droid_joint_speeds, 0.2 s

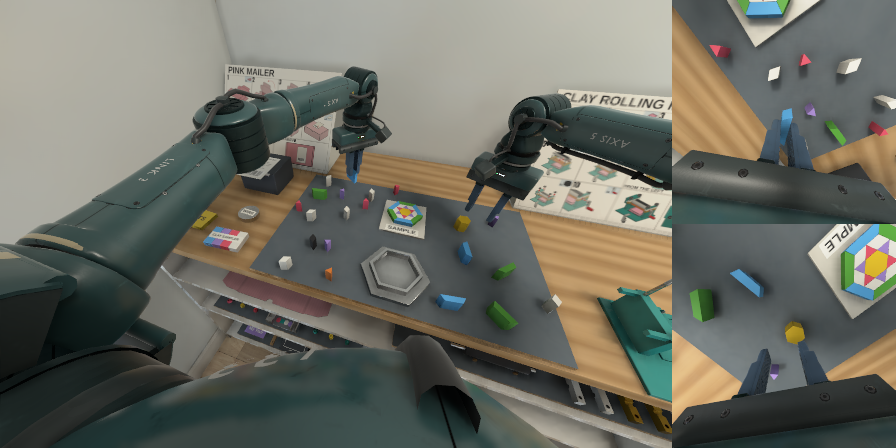R joints 99 24 -103 64 -78 85 -113, 584 -163 75, 0 0 -100, 46 89 0, 39. L joints 93 11 -92 36 -89 91 -108, 645 162 83, 4 3 -100, -73 68 -1, 11. Torso joints 307. Base. Camera 106 27 418, 67 23 -70, 33 -94 0

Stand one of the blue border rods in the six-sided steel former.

[0.00, 0.00, 0.00, 0.00, 0.00, 0.00, 0.00, 0.65, 0.11, 0.44, 0.03, 1.26, 0.04, 0.11, 1.24, 0.91, 0.000, 0.000, 0.000, 0.00]
